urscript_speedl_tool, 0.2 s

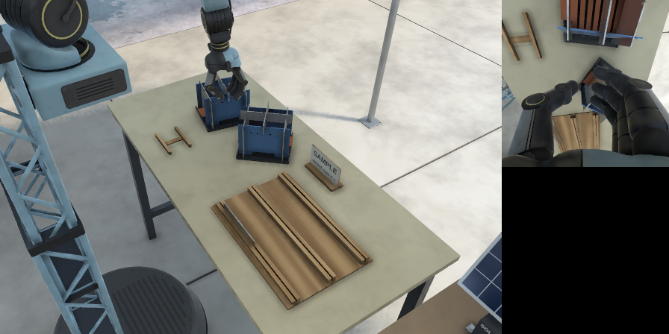R -85 885 1356, 7 100 4, 91 -8 40, 22, tips 0 -24 175, 30 21 178, 0 22 178, -30 21 178. Camera 1940, 0 67 74, 100 0 0

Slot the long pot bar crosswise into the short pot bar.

speedl(in_tool([-0.278, -0.076, -0.003, 0.00, 0.00, -0.08]), a=5)
rq_move(218)
set_thumb([0.000, 0.000, 0.000])
set_index([0.000, 0.000, 0.000])
set_middle([0.000, 0.000, 0.000])
set_ring([0.000, 0.000, 0.000])
